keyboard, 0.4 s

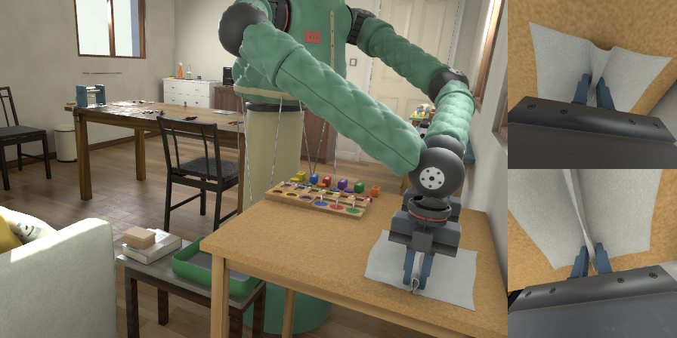R 321 378 610, 0 100 -1, 87 0 -49, 15. L 396 378 747, 0 100 0, 88 0 -48, 16. Base. Camera 1151, 1 28 96, 100 -5 0

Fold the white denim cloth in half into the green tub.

R> a1 r1 x4 L> w1 x5
